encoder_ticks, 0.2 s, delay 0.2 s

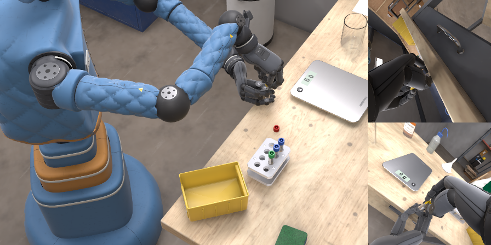R joints 99 31 -86 84 53 -95 90, 658 -227 87, 1 -1 -100, 77 -64 1, 6, tips 17 35 123, 24 57 124, 6 58 124, -14 43 56. L joints 76 -9 -93 41 27 23 -44, 669 -223 17, 85 -53 -1, 53 85 -1, 0, tips 25 -48 120, 25 -60 123, 6 -31 88, -14 -62 122. Torso joints 305. Camera 314 -1375 1409, 5 62 -78, 98 -17 -7
3175,2402,1065,3009,2648,964,3073,6,17,35,123,24,57,124,6,58,124,-14,43,56,2908,1951,987,2511,2358,2310,1552,0,25,-48,120,25,-60,123,6,-31,88,-14,-62,122,305

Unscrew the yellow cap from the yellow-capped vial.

3162,2403,1060,3009,2644,971,3077,0,21,63,110,23,44,119,6,44,117,-13,43,56,2906,1951,990,2509,2356,2314,1545,0,25,-56,117,24,-49,118,6,-37,96,-13,-54,119,304
